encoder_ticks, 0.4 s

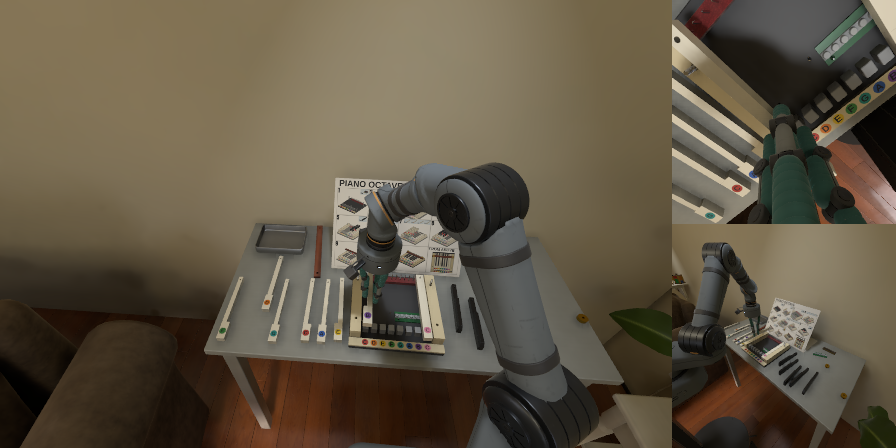R joints 33 -64 34 101 -13 52 19, 515 119 118, 0 1 -100, -2 -100 -1, 21. Torso joints 738. Base. Camera 23 176 800, 74 6 -67, 8 -100 0
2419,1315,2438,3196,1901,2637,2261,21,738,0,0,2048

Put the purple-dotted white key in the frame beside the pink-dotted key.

2536,1336,2419,3232,1902,2622,2128,13,738,0,0,2048
